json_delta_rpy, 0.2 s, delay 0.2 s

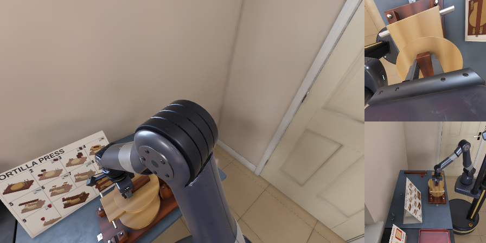R 361 280 977, 0 0 -100, 89 46 0, 32. Base. Camera 24 133 1566, 76 -20 -61, -25 -97 0

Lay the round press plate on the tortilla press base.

{"arm": {"position": {"x": -0.7, "y": 0.1, "z": -23.7}, "grip": 0.19}}
